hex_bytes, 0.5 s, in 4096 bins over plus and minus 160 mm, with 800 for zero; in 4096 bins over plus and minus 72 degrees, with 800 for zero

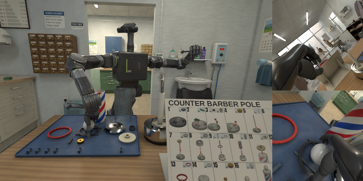R -255 373 671, -6 100 1, -30 -3 95, 96, tips 15 -23 117, 21 116 118, 4 117 120, -13 117 115, -28 113 96. L 387 -30 938, -24 71 -66, 36 69 62, 16, tips 15 -31 124, 21 -62 125, 4 -62 126, -12 -62 122, -28 -65 109. Base. Camera 397, 0 22 98, 100 -2 0

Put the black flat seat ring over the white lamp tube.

7FF7FA82C8008008000007F783C81E8007C182C8007B48268007C582C7FD79B849800800800800800800D5D800800800800800800800800800800800800800800800800800800
